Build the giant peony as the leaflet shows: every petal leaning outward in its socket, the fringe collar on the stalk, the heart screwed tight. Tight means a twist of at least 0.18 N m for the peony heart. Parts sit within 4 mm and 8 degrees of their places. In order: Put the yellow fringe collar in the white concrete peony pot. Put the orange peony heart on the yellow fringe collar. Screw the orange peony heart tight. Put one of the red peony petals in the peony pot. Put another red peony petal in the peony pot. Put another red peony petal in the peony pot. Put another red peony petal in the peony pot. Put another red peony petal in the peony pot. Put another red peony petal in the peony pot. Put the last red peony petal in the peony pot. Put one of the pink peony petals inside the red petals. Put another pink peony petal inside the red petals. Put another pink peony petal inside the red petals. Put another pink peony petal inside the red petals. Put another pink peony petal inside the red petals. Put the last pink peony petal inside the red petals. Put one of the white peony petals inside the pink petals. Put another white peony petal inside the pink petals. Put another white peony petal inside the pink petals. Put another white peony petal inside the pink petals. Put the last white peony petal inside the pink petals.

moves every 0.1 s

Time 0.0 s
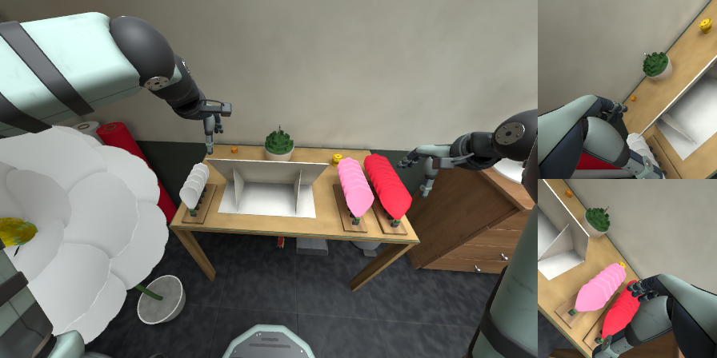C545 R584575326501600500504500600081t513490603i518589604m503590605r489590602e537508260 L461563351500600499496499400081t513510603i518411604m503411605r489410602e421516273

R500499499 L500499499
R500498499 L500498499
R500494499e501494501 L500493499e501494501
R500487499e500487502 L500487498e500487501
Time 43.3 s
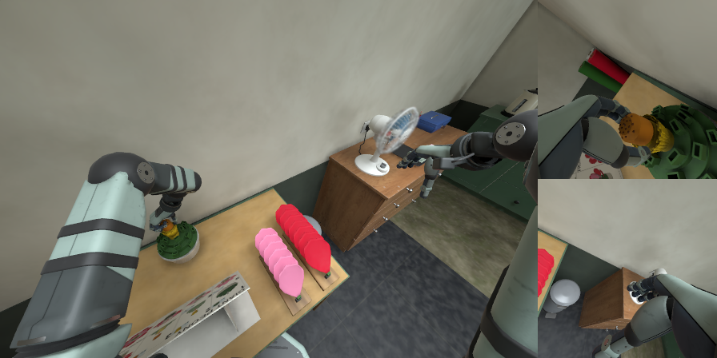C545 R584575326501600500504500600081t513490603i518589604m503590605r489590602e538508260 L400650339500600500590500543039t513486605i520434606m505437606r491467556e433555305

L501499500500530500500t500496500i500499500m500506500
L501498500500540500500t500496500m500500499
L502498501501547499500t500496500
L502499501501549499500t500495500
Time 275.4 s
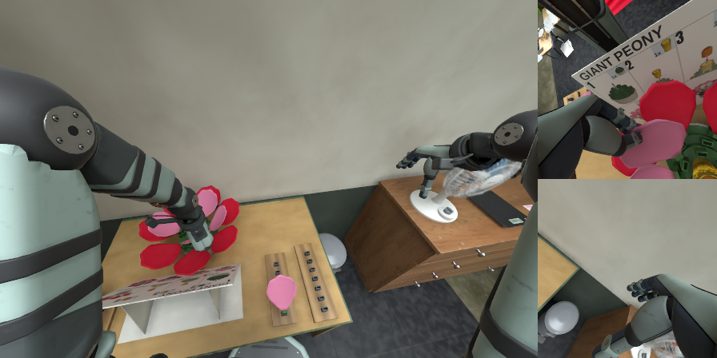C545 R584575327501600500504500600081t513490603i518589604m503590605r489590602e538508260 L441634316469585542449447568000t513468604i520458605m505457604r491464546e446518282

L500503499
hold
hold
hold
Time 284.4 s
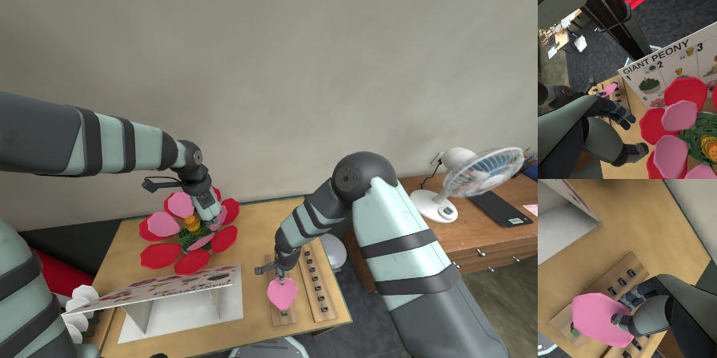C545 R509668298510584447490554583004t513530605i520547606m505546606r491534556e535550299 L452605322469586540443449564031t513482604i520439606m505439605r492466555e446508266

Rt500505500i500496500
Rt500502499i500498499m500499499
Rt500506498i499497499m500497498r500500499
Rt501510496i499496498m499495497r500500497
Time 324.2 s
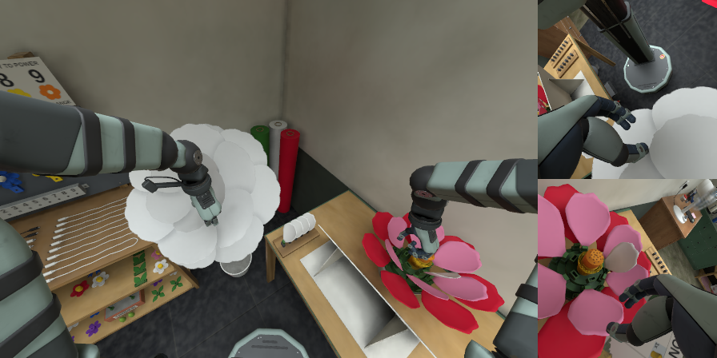C545 R601632314482596520560527425031t512518604i520561605m506561605r492534555e589531277 L451605322469586540443449564031t513482604i520439606m505439605r492466555e446508266

R452501543501465500500
R453503543501464500500
R453509543501465501500
R453515542501466501500
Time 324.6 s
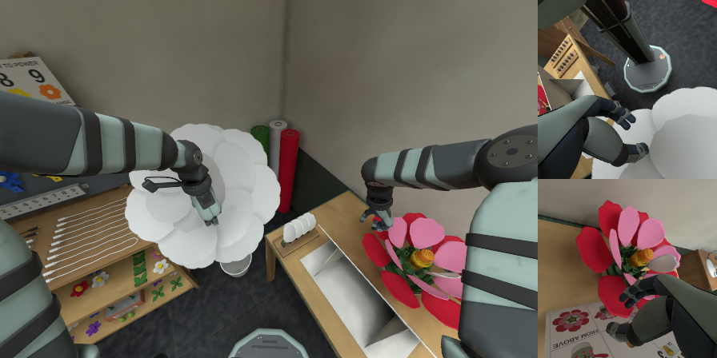C545 R580634333473596508590528467031t512518604i520561605m506561605r492534555e571533289 L452605322469586540443449564031t513482604i520439606m505439605r492466555e446508266

R457520539501465500500
R461523535501465500500
R464527533501467501500
R466529531501469501500
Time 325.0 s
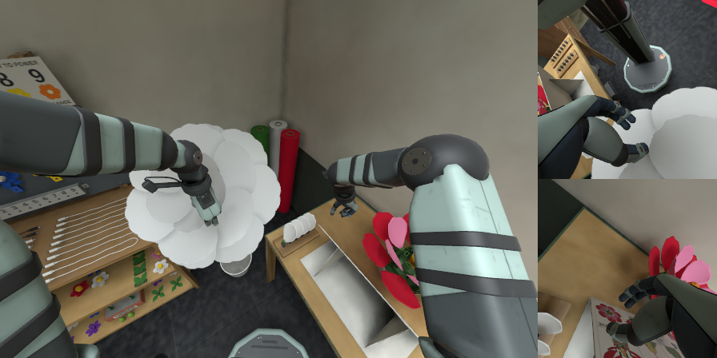C545 R562645350472596493594529518031t512518604i520561605m506561605r492534555e557543298 L452605322469586540443449564031t513482604i520439606m505439605r492466555e446508266

R470528527501475500500
R475524523501481500500
R482518516501487501500
R489512510501492501500
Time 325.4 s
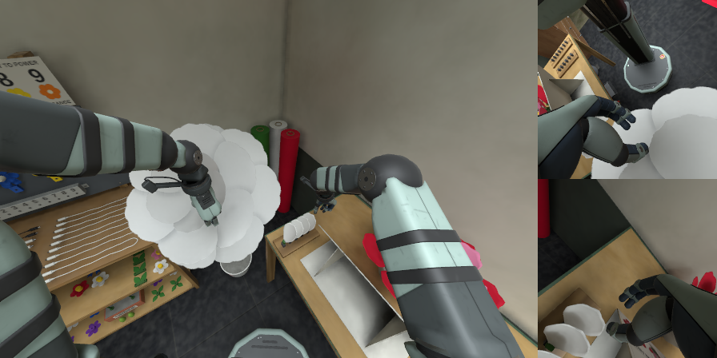C545 R550656360475596485584529546031t512518604i520561605m506561605r492534555e548554302 L452605322469586540443449564031t513482604i520439606m505439605r492466555e446508265

R495505504
hold
R500499498500500500500
hold
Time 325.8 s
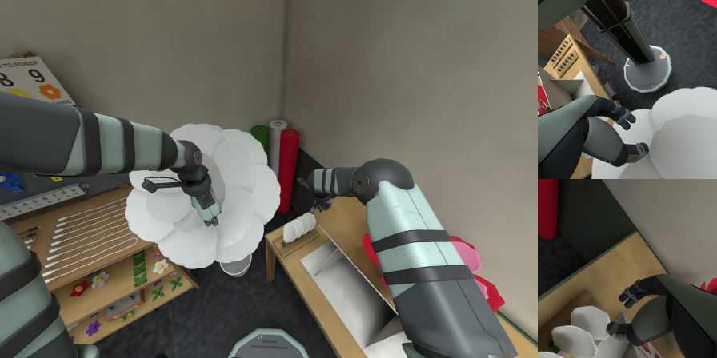C545 R549657361475596485582529549031t512518604i520561605m506561605r492534555e547556303 L452605322469586540443449564031t513482604i520439606m505439605r492466555e446508266

R500501499t500501500i500499500m500499500
R499507498t500505500i500495500m500496500
R498514497500500499500
R495519496t500504500i500495500m500496500
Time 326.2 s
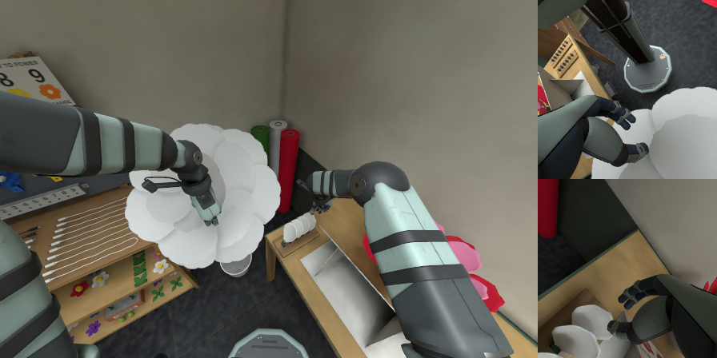C545 R548661361476596485582529549025t513521604i520558605m506558605r492534555e546559303 L452605322469586540443449564031t513482604i520439606m505439605r492466555e446508266

R494520494t500504500i500495500m500496500
R494517495i500496500m500496500
R495513496501501500500t500503500i500495500m500496500
R498507496t500503500i500495500m500496500
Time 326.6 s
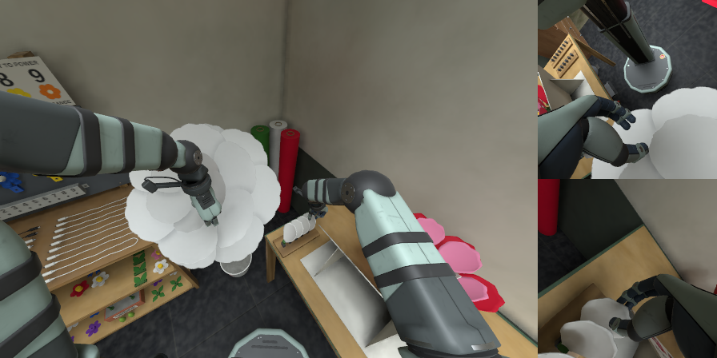C545 R546669359476596485583528548016t513525604i520553605m506554605r492534555e544565304 L452605322469586540443449564031t513482604i520439606m505439605r492466555e446508266

R500501498t500504500i500495500m500496500
Rt500504500i500495500m500496500
Rt500504500i500495500m500496500
Rt500504500i500495500m500495500
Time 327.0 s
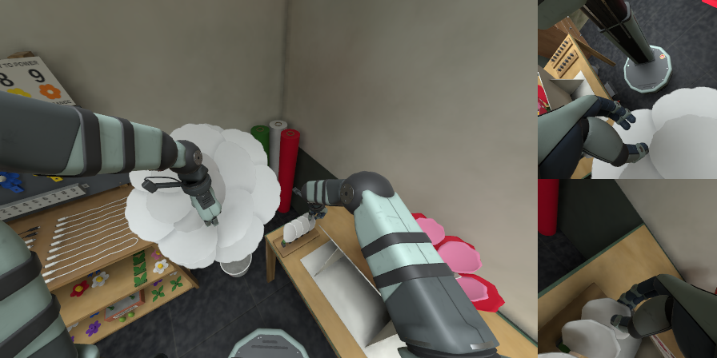C545 R545669359476596485583528548007t513529604i520547605m506549605r492534555e544565304 L452605322469586540443449564031t513482604i520439606m505439605r492466555e446508266

Rt500504500i499495500m500495500
Rt500504500m500495500
Rt500505500i499498499m500496500
Rt500503499i499497499m499499500
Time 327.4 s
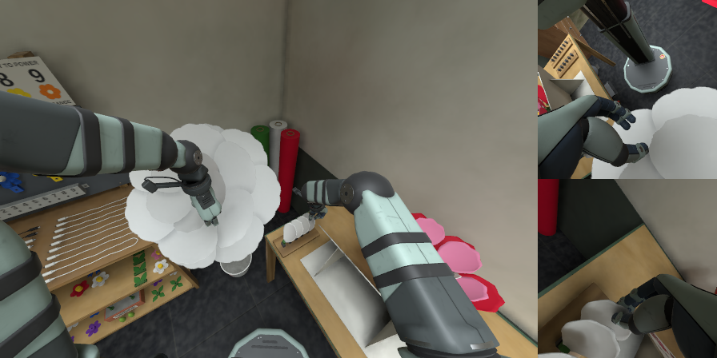C545 R546669359476596485583528548000t513532605i520543606m506544605r492534555e544565304 L452605322469586540443449564031t513482604i520439606m505439605r492466555e446508266

Rt501507497i499495498m499498498r500500498
Rt501512495i499495498m499497497
Rr500500497
Rt501513496i499495498m500497499
Rr500500498
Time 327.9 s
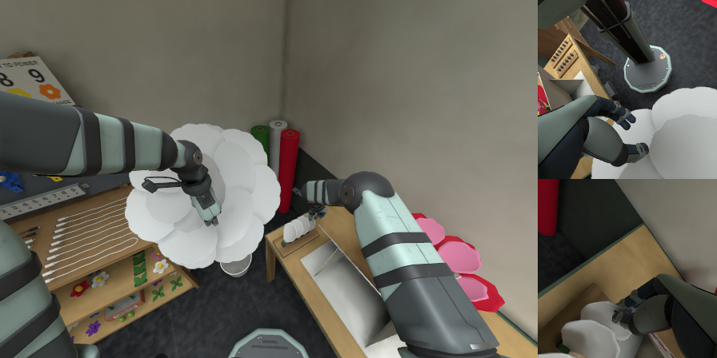C545 R546669359476596485583528548000t513532604i520541605m505543604r492534552e544565304 L452605322469586540443449564031t513482604i520439606m505439605r492466555e446508266

R500500498r500500498
R501500498
Rr500500498
R500500498
Rr500500498
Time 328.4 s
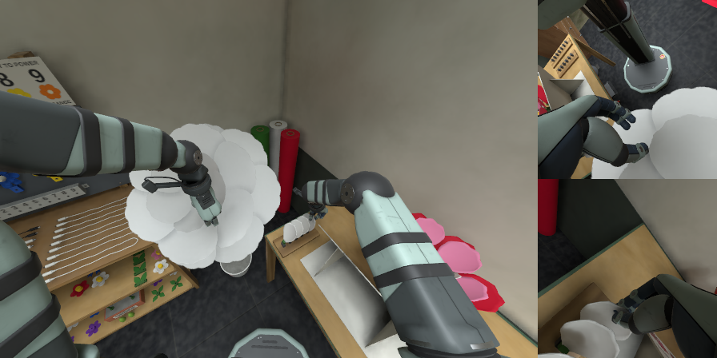C545 R546669359476596485583528548000t513532605i520541605m505543604r492534550e545565304 L452605322469586540443449564031t513482604i520439606m505439605r492466555e446508266

hold
R500495498
R499488498r500501499
R500481500
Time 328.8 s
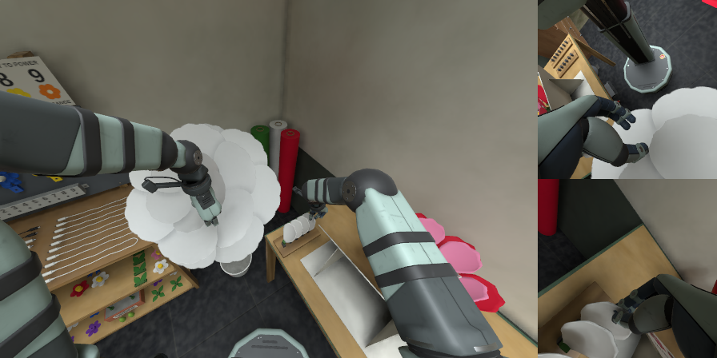C545 R545666359476596485583528548000t513532605i520541605m505543604r492534548e545563304 L452605322469586540443449564031t513482604i520439606m505439605r492466555e446507265

R503477502
R509474504
R515472507t501513495r500501499
R520468506i499497499
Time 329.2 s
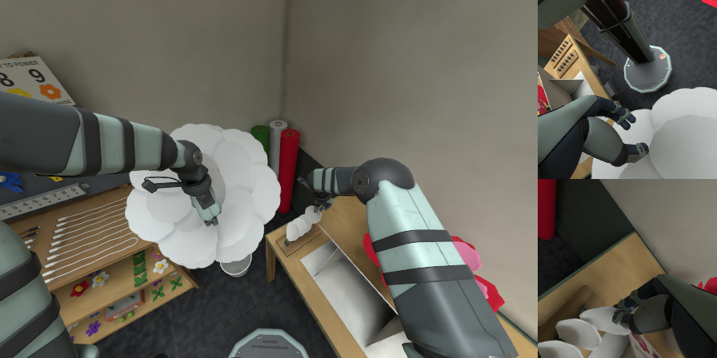C545 R549656361476596486583528548000t512532605i520540605m505544605r492535548e547556303 L452605322469586540443449564031t513482604i520439606m505439605r492466555e446508266

R524461501
R529456492
R534454482
R538453477500499500500m499495497r500501500
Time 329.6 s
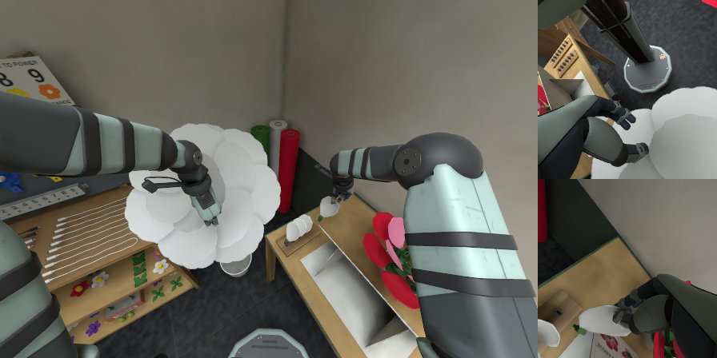C545 R564635357476596486583528548000t512533604i520541605m505544605r492536547e555540296 L452605322469586540443449564031t513482604i520439606m505439605r492466555e446507265

R539454475
R540457474
R543462473
R547469471500504500500
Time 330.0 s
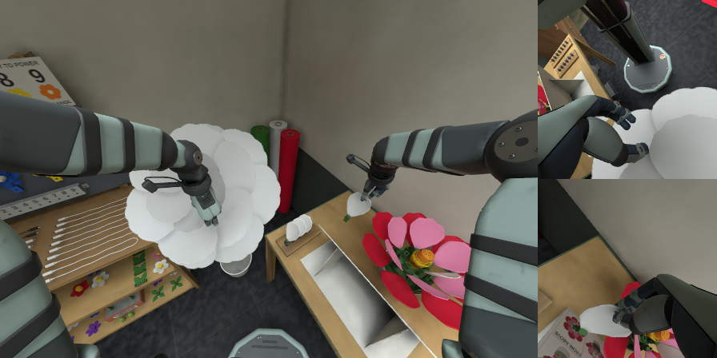C545 R583617346476596486583528548000t512533604i520541605m505544605r492537547e567524283 L451605322469586540443449564031t513482604i520439606m505439605r492466555e446508266

R549478469500511500500
R553486467499516500500
R554493467499519500500
R554497466500521500500
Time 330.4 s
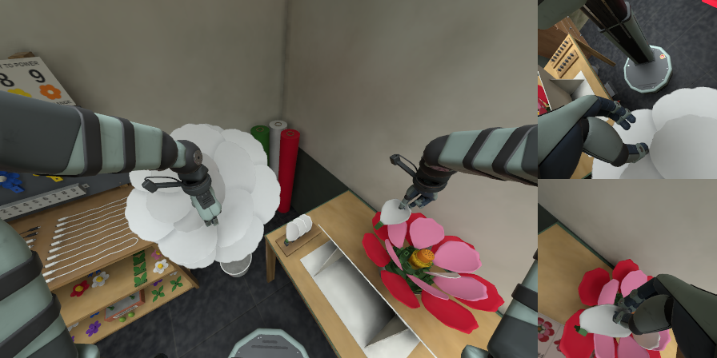C545 R606612332473596492592529526000t512533604i520541605m505544605r492537547e578520273 L451605322469586540443449564031t513482604i520439606m505439605r492466555e446508266

R554499466500522500500
R554500466500522499500
R555499466500522499500
R554499465500522500500t503513495m500495498
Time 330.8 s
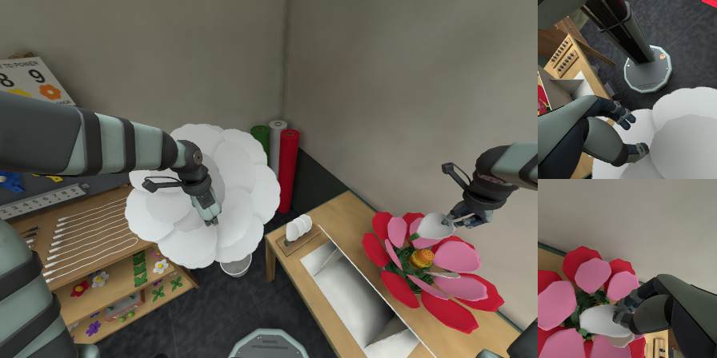C545 R631612317471596502596529493000t512533604i520541605m505544605r492537547e588521266 L451605322469586540443449564031t513482604i520439606m505439605r492466555e446508266

R552500466500521500500
R547502469500518499500
R539505474500514499500
R528510481500509500500
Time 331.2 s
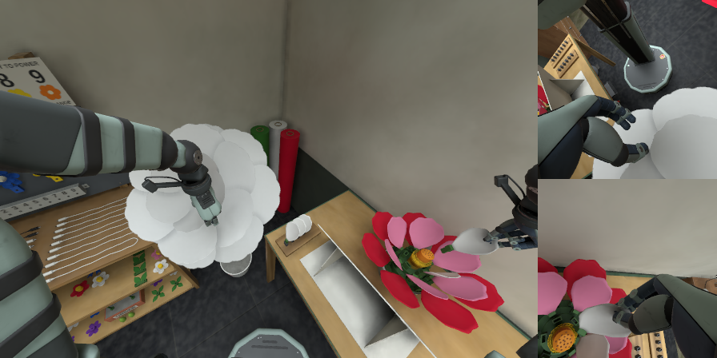C545 R650615305473596509591529470000t512533604i520541605m505544605r492537547e596526263 L451605323469586540443449564031t513482604i520439606m505439605r492466555e445508266

R516516488500504499500
R505523494500501499500
R496530500
R491531502
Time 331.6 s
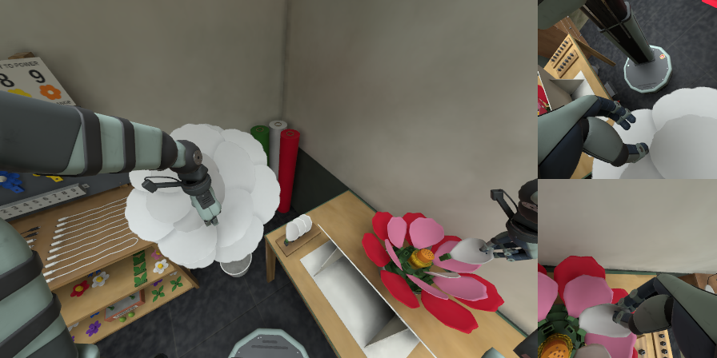C545 R653626304473596509590528468000t512533604i520541605m505544605r492537547e601532264 L451605323469586540443449564031t513482604i520439606m505439605r492466555e445508266

R491526502
R493516501
hold
R498500498
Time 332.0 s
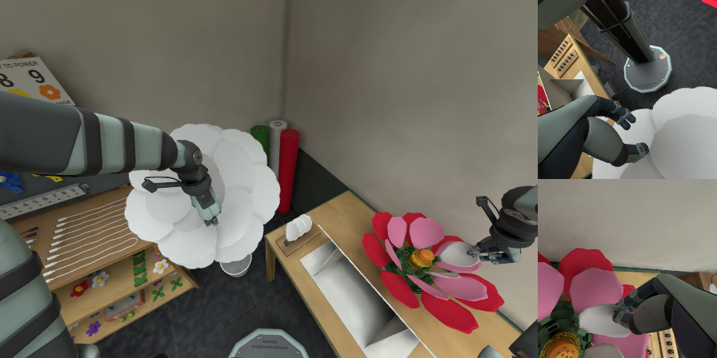C545 R651632304473596510590528468000t512533604i520541605m505544605r492537547e603536266 L451605322469586540443449564031t513482604i520439606m505439605r492466555e445508266

hold
hold
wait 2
R498498500
hold
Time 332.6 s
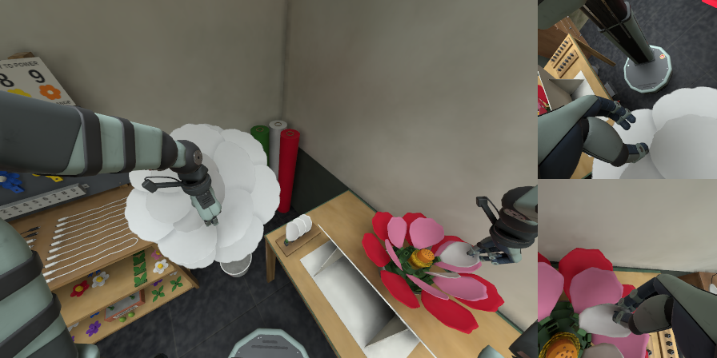C545 R650632305473596510590528468000t512533604i520541605m505544605r492537547e603536266 L451605322469586540443449564031t513482604i520439606m505439605r492466555e445508266

hold
hold
R498501498498505500500
R497503497495510499500
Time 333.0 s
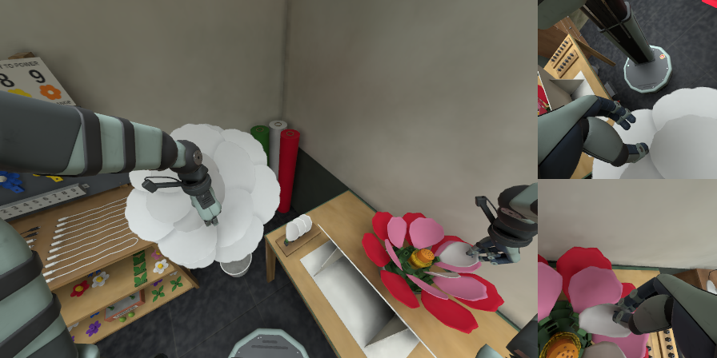C545 R650633305473596509589528465000t512533604i520541605m505544605r492537547e602536268 L451605323469586540443449564031t513482604i520439606m505439605r492466555e446508266

R497503498495510499500
R497503499496509500500
R498503498497507500500
R498502498498504500500
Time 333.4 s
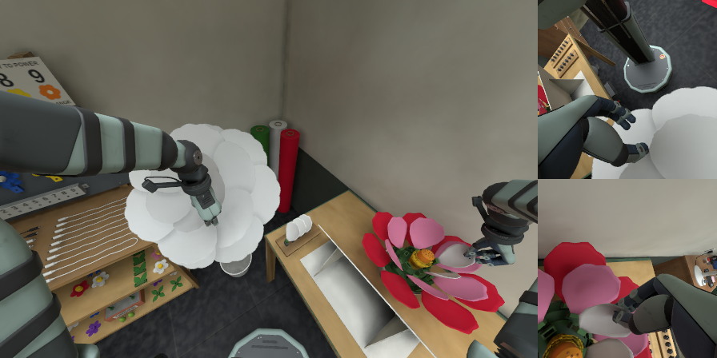C545 R650635304475597506584525451000t512533604i520541605m505544605r492537547e601539272 L451605322469586540443449564031t513482604i520439606m505439605r492466555e446508266

R499501498
hold
hold
hold
R499498499499500500500
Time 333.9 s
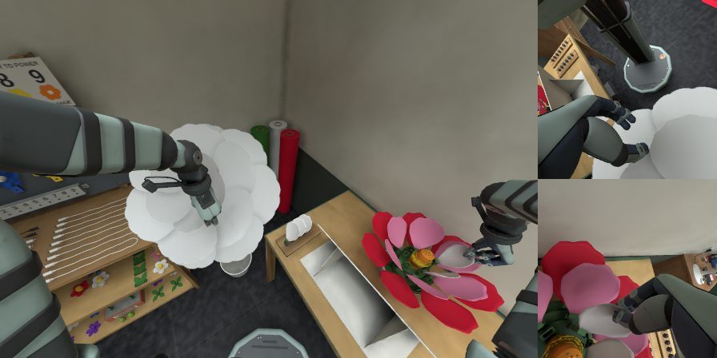C545 R650635304475597506583524450000t512533604i520541605m505544605r492537547e601540274 L451605322469586540443449564031t513482604i520439606m505439605r492466555e446508266

R499499499
R498503499
R498507499
R499512498
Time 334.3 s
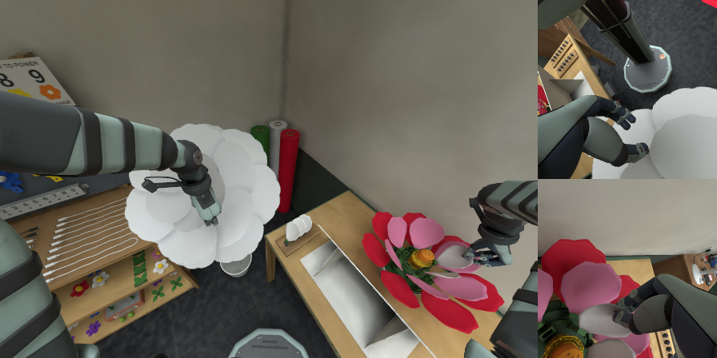C545 R649637304475597505583524450000t512533604i520541605m505544605r492537547e601542274 L451605322469586540443449564031t513482604i520439606m505439605r492466555e446508266

R499515499
R499511499
R499506498
hold
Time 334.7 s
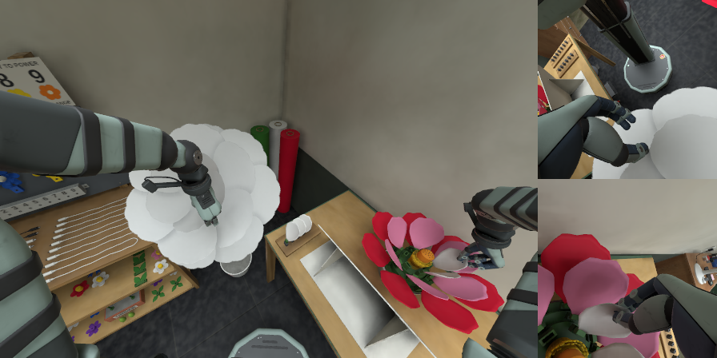C545 R650642304475597505583524450000t513533604i520541605m505544605r492537547e602545275 L451605322469586540443449564031t513482604i520439606m505439605r492466555e445508266

R498500499
hold
hold
Rt502509497i499496499m500496498
Rt501503499i500499499m500498499
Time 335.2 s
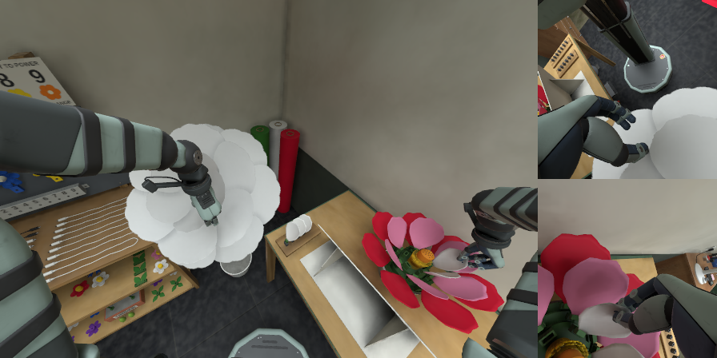C545 R650642304475597505583524450000t513533604i520542605m505544605r492537547e602545276 L451605322469586540443449564031t513482604i520439606m505439605r492466555e446508266

R498499499t500499500i500501500m500501500
hold
Rt500499500m500501500
R499499499i500501501m500501500
R499498498t500497500i500503501m500503500
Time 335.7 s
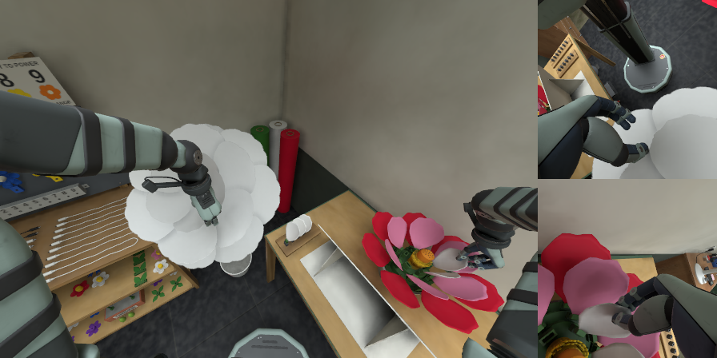C545 R650642304475597505583524450001t512531604i520543606m505546605r492537547e602545276 L451605322469586540443449564031t513482604i520439606m505439605r492466555e446508266

R500495498t500493500i500509501m500507500r500499502
R503487498t500490500i500513500m500510500r500499504
R505481497t500489500i500514499m500511500r500499504
R504479497t500490500i499511499m500510500r500499505
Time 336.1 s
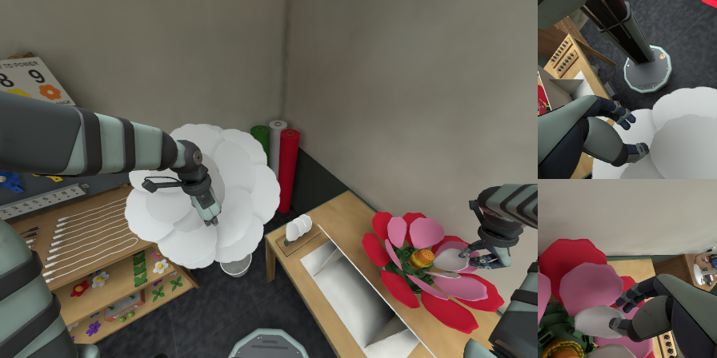C545 R651638303475597505583524450020t512522604i520555606m505555605r492535550e601542274 L451605322469586540443449564031t513482604i520439606m505439605r492466555e445508266

R500478500500499500500t500495500m500506500r500499504
R487482506500496500500r500499504
R473488512500494500500i500501500r500499502
R460489518501492500500
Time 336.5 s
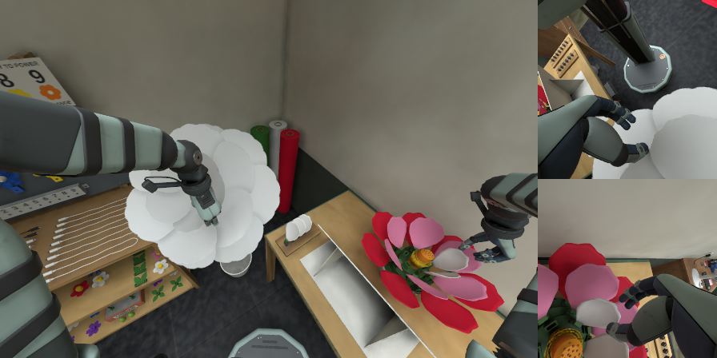C545 R646631306474597504585524454032t512517604i519561605m505561605r492534555e597537274 L451605322469586540443449564031t513482604i520439606m505439605r492466555e445508266

R451488523501489500500
R445488525501486500500
R443489526501485500500
R443490526501486500500
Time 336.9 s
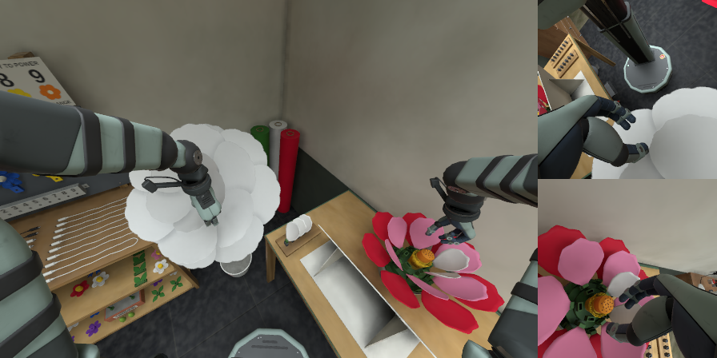C545 R623626317474597500593525472032t512517604i520561605m505561605r492534555e588529276 L451605322469586540443449564031t513482604i520439606m505439605r492466555e446508266

R443492526502487501500
R443495527502486501500
R443497527501485501500
R442502527501484501500
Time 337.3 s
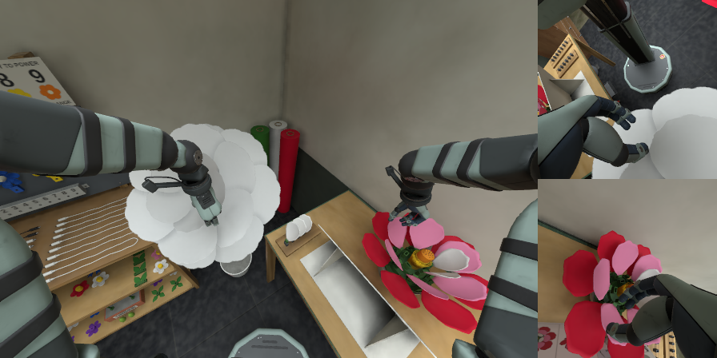C545 R598624330474597496596526494032t512517604i520561605m505561605r492534555e576525281 L451605322469586540443449564031t513482604i520439606m505439605r492466555e446508266

R443508526501484501500
R445515526501485501500
R447521525502485501500
R450527524502484501500
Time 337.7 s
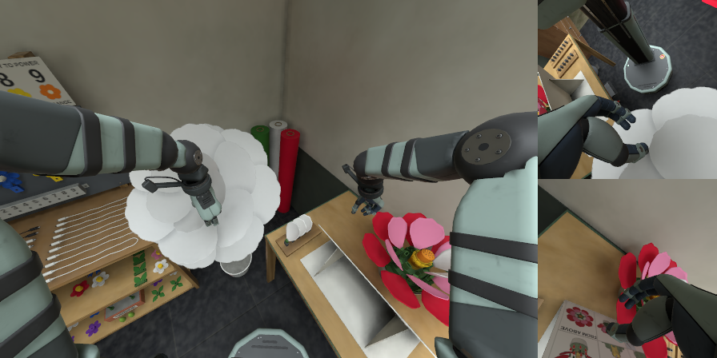C545 R574630342475596492595526517032t512517604i520561605m505561605r492534555e563530289 L452605322469586540443449564031t513482604i520439606m505439605r492466555e446508266

R451532523501483502500
R454536521501485502500
R457538520502487501500
R462536517501488501500
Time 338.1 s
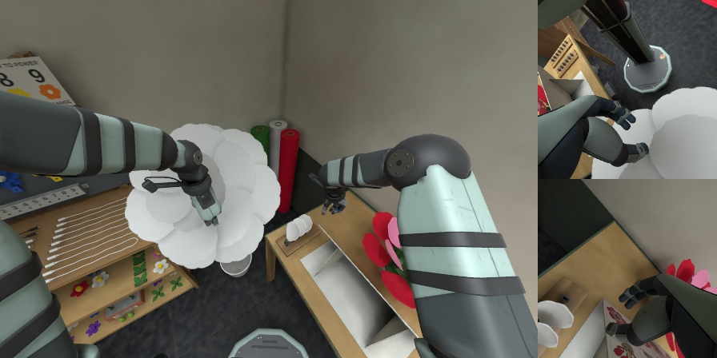C545 R553646352475596487588528539032t512517604i520561605m505561605r492534555e551543298 L452605322469586540443449564031t513482604i520439606m505439605r492466555e446508266

R468531514501491501500
R477523510501494501500
R485515506501496500500
R493507503
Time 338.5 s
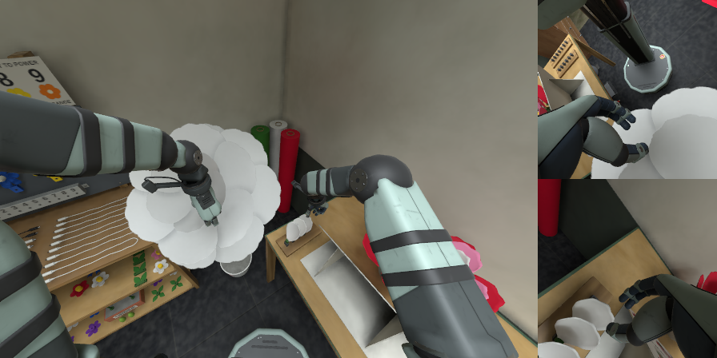C545 R542657357476596485583528549032t512517604i520561605m505561605r492534555e544554302 L452605322469586540443449564031t513482604i520439606m505439605r492466555e446507265

hold
hold
hold
hold
R502499498
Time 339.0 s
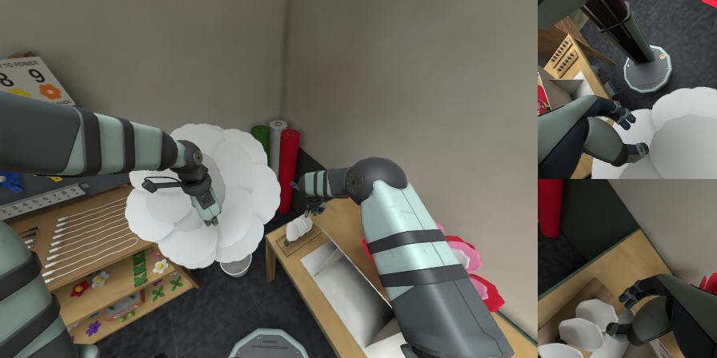C545 R541658357476596485583528549032t512517604i520561605m505561605r492534555e543555302 L452605322469586540443449564031t513482604i520439606m505439605r492466555e446508266

hold
hold
hold
R503506502500498501500t500504500i500496500m500497500
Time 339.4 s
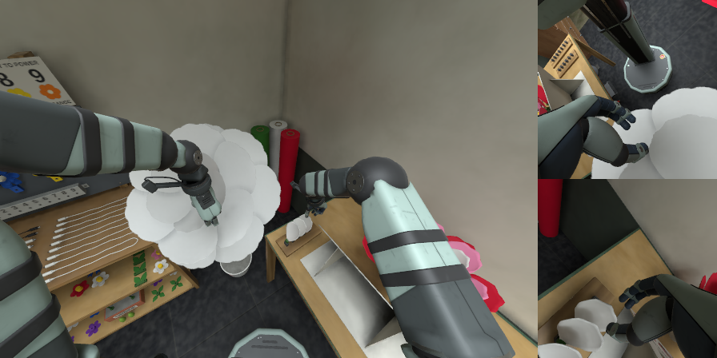C545 R542658357476596485582528549032t512517604i520561605m505561605r492534555e544555302 L452605322469586540443449564031t513482604i520439606m505439605r492466555e446508266

R505513504501496501500t500505500i500495500m500496500
R502518502501497500500t500505500i500494500m500496500
R498519498t500505500i500494500m500496500
R496518496t500504500i500494500m500496500
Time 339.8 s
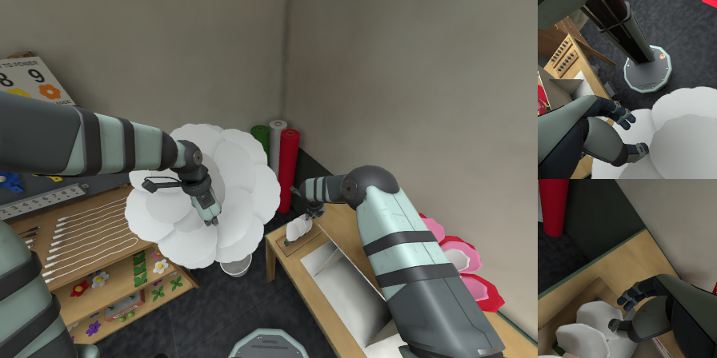C545 R542666358476596485580528552019t512523604i520554606m505556605r492534555e544561303 L451605322469586540443449564031t513482604i520439606m505439605r492466555e446508265

R496514496t500504500i500494500m500496500
R497507497t500504500i500494500m500495500
Rt500504500i500494500m500495500
Rt500504500i500494500m500495500
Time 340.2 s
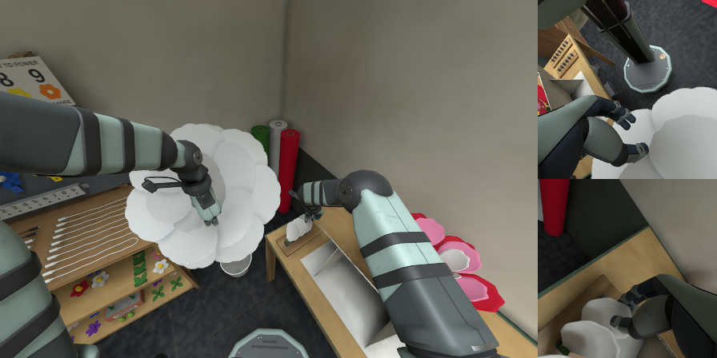C545 R541669357476596485581528552009t512528604i520547606m505550605r492534555e543564304 L452605322469586540443449564031t513482604i520439606m505439605r492466555e446508266

Rt500505500i500494499m500495500
Rt500505500m500495500
Rt500505500m500495500
Rt500500499i500499500m500495500
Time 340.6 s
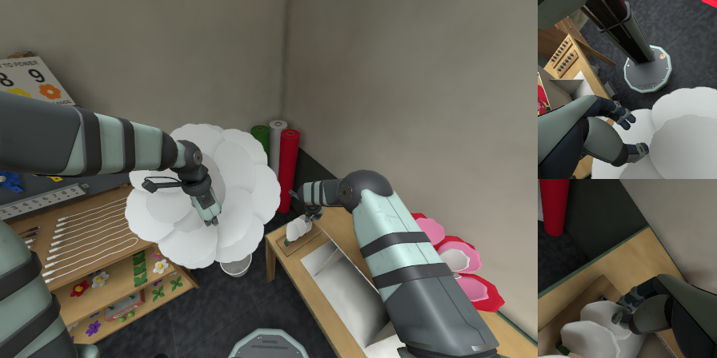C545 R541669357476596485581528552000t512532605i520543605m505545605r492534555e543564304 L452605322469586540443449564031t513482604i520439606m505439605r492466555e446508266

Rt500503498i499498499m500500499
Rt501508497i499496498m500499498r500500498
Rt501513496i498494498m500498498
Rt501511496m500497498r500500497
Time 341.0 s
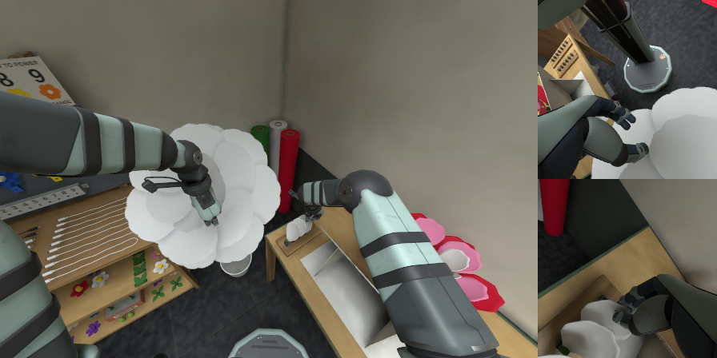C545 R541669357476596485581528552000t513533604i520543606m505544604r492534554e543564304 L452605322469586540443449564031t513482604i520439606m505439605r492466555e446508266

Rt501510497i498494498
R500498499t501509497i498493497m500496498r500500498
R500491499r500500498
R501483499r500500498
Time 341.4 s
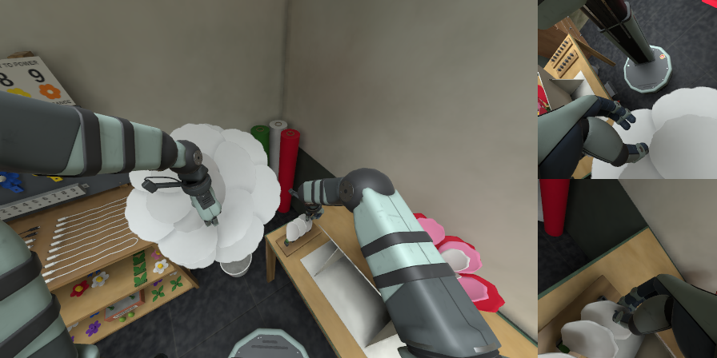C545 R541667357476596485581528552000t513533604i519543605m506544604r492534551e543563304 L452605322469586540443449564031t513482604i520439606m505439605r492466555e446508265

R503479500
R506477502m499497499r500500498
R512473506
R518469509500499500500
